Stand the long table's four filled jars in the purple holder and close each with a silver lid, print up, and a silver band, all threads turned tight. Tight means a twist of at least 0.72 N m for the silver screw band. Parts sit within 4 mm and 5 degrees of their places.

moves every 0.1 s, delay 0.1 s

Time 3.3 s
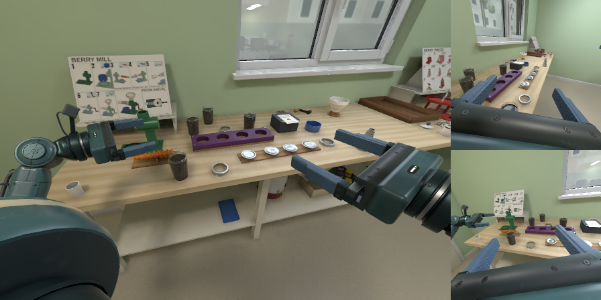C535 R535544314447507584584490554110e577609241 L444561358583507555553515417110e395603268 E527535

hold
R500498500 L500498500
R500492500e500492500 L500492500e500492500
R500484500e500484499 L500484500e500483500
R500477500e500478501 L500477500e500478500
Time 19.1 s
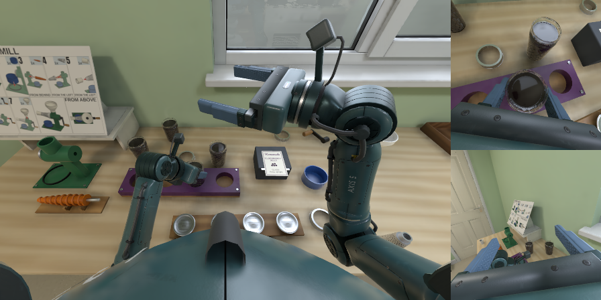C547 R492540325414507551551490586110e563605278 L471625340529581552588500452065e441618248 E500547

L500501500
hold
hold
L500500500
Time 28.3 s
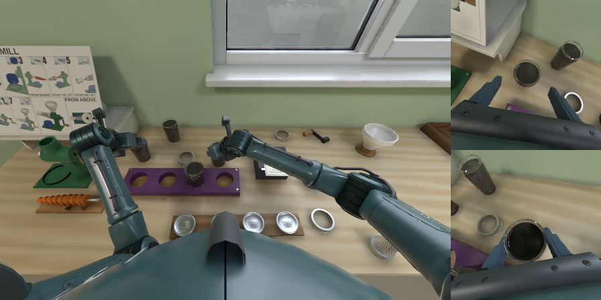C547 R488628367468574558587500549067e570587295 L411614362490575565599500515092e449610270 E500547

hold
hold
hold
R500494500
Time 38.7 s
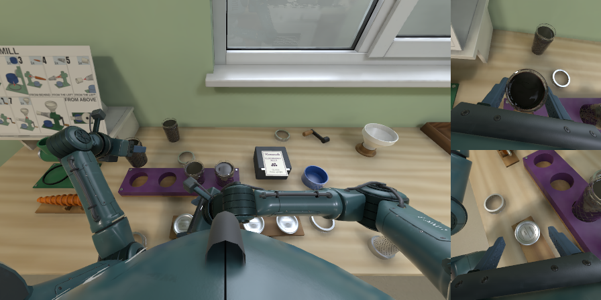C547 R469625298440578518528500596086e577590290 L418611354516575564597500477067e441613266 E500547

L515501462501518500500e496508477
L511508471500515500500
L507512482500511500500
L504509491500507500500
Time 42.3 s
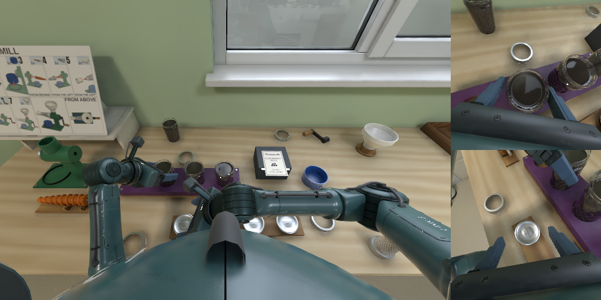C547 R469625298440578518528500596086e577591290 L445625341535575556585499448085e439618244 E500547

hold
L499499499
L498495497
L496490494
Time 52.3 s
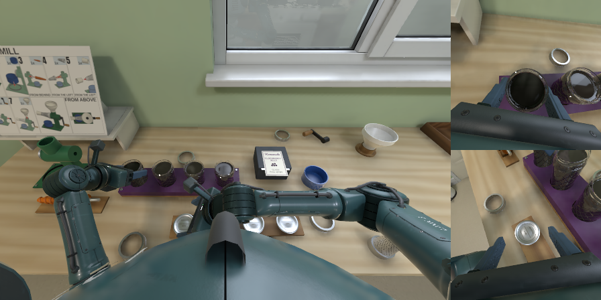C547 R469625298440578518528500596086e576591290 L418625342521571567596500471067e436618244 E500547

hold
L500503499499500500519
hold
L500501500
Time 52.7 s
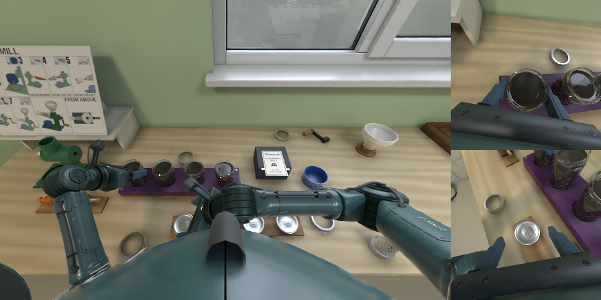C547 R469625298440578518528500596086e576591290 L418625342521572566596499471070e437618244 E500547

hold
hold
L499496498
L498491494
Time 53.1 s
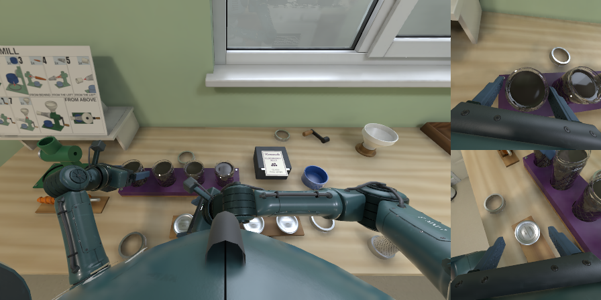C547 R469625298440578518528500596086e577591290 L418625341521572566596499471086e437618244 E500547

L497487490
L497484489
L491477488500499500500
L482470487500496500500
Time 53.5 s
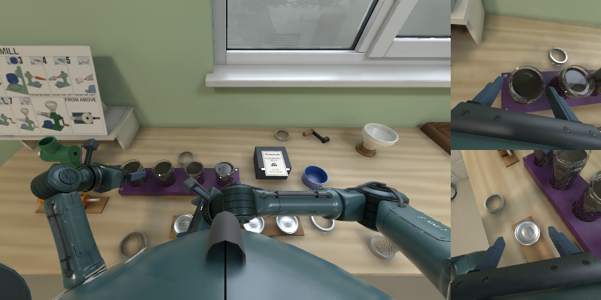C547 R469625298440578518528500596086e577591290 L417620338521572566596499471086e436618244 E500547

L472466491500493500500
L465466496500491500500e475495521
L465470499500491499500e474493521
L470476500500493500500
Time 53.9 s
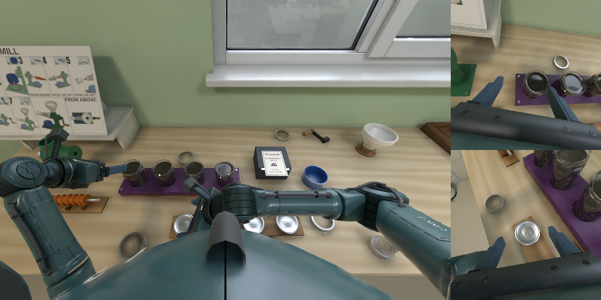C547 R469625298440578518528500596086e576591290 L406607334514572568598500480086e428617250 E500547

L481485501500496500500
L493494501500498500500
L499499500
hold
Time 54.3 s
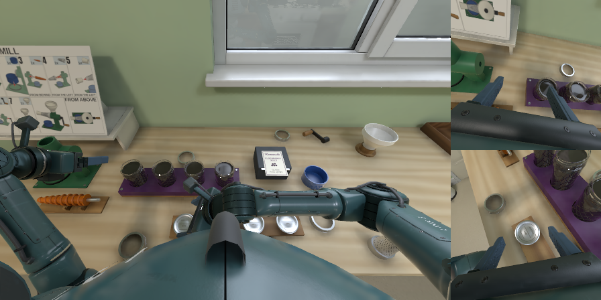C547 R469625298440578518528500596086e577591290 L398600334510572569599499487086e422615255 E500547

hold
R496508500e497496505
R490518501e492495508
R487524503e488500505
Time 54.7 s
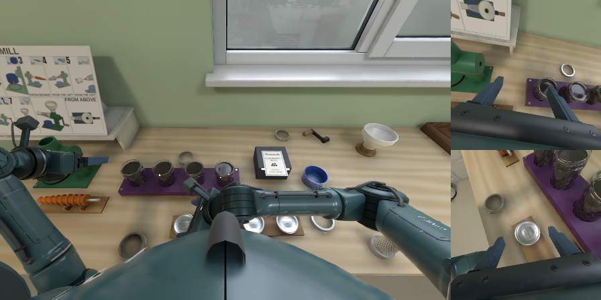C547 R468626298440578518528500596086e576590291 L398600334510572569599499487086e422615255 E500547

R487524503e488506499
R489520502e489506498
R492516502e492502501
R495510501e495500502
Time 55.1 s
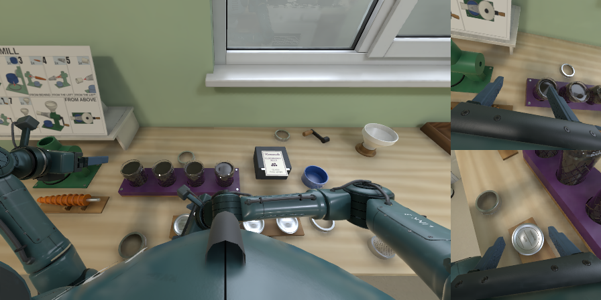C547 R463636300440578518528500596086e571591292 L398600334510572569599499487086e422615255 E500547

hold
hold
R500500500500500500477
hold
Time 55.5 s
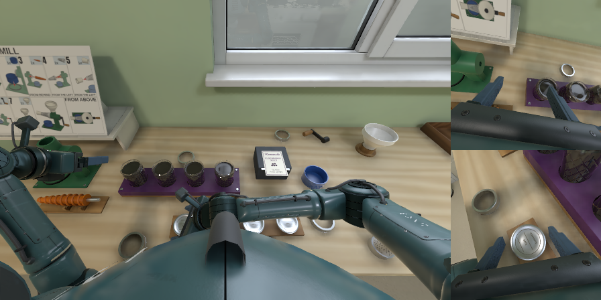C547 R461638300440578518528500596086e570591292 L398600334510572569599499487086e422615255 E500547

hold
hold
hold
hold
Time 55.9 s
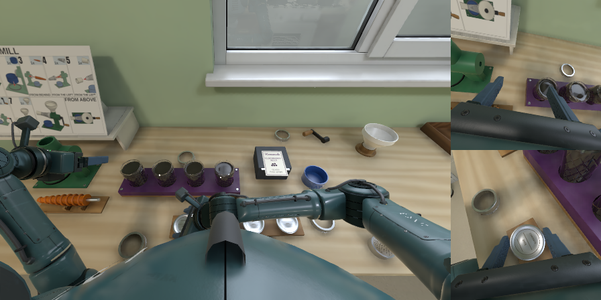C547 R461638300440578518528500596066e570591292 L398600334510572569599499487086e422615255 E500547

R500495500500500500495
R500488500
R499480505500503500500
R498473510499506500500
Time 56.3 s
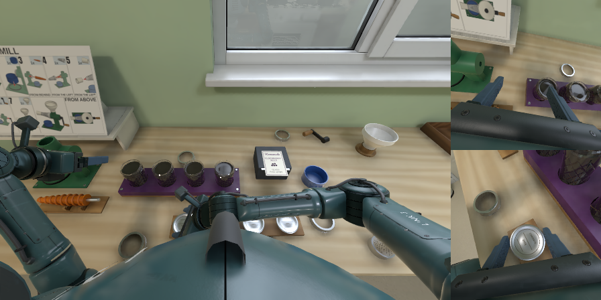C547 R461636300440578518528500596066e570590293 L398600334510572569599499487086e422615255 E500547

R495467517499510500500
R494465524500513500500
R493467530500514500500
R491470534500514500500e481491509
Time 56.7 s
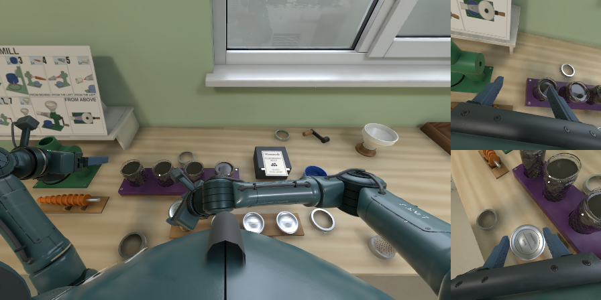C547 R460623307443578525541500591066e566586297 L398600334510572569599499487086e422615255 E500547

R490475536500514500500
R491480535501514500500
R493485530501511500500
R495489523500508500500
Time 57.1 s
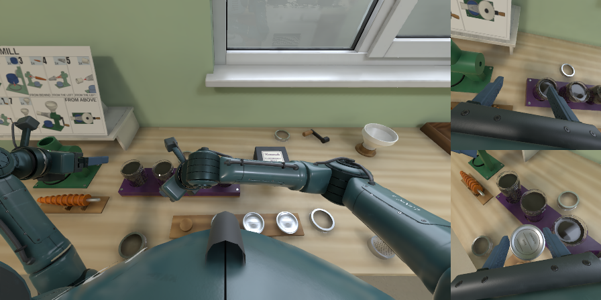C547 R456612322450578536559500581066e558582301 L398600334510572569599499487086e422615255 E500547

R497494513500505500500
hold
hold
hold
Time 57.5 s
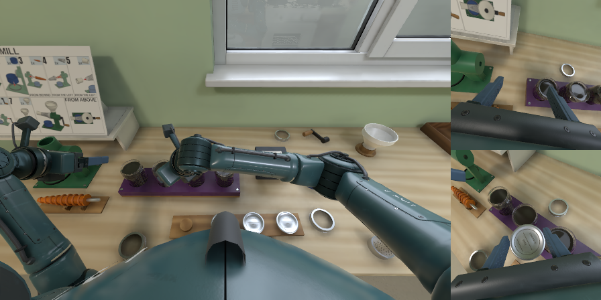C547 R455609328453578541565500576066e555580303 L398600334510572569599499487086e422615255 E500547

hold
hold
R500501500
hold
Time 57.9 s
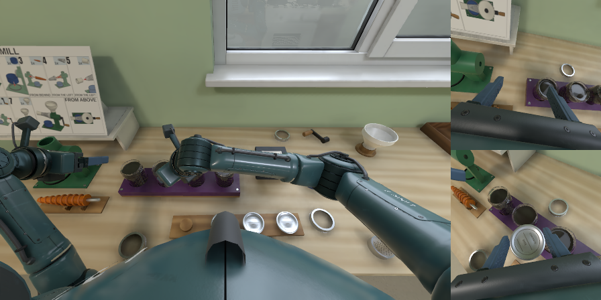C547 R455609328453578541565500576066e555580303 L398600334510572569599499487086e422615255 E500547

R500501500
hold
hold
R493502507
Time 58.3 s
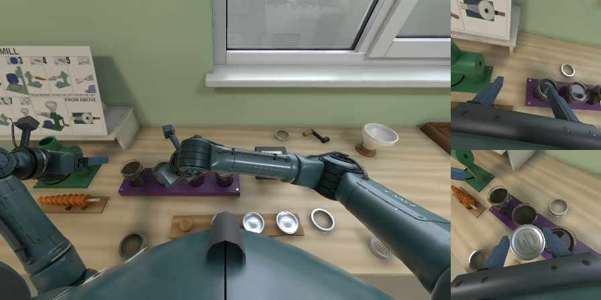C547 R455609328453578541565500576066e555580303 L398600334510572569599499487086e422615255 E500547

R485504514
R481505517
R482505517
R484504515
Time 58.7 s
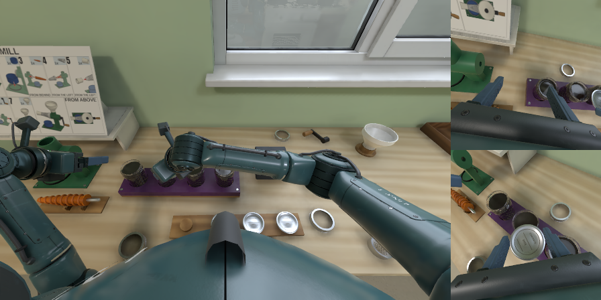C547 R450611333453578540565500576066e550579303 L398600334510572569599499487086e423615255 E500547

R486504513
R488504510
R490505508
R494505505
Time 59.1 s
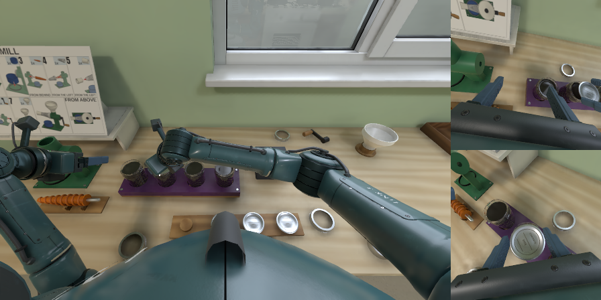C547 R443613339453578540565500576066e543578303 L398600334510572569599499487086e422615255 E500547

R497505503
hold
R499501500
hold
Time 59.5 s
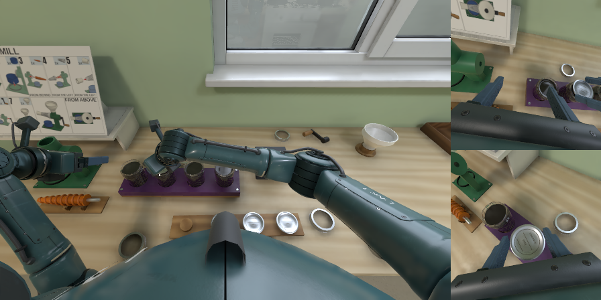C547 R442615340453578541565500576066e541578303 L398600334510572569599499487086e422615255 E500547

R500500500500500500514
hold
hold
hold
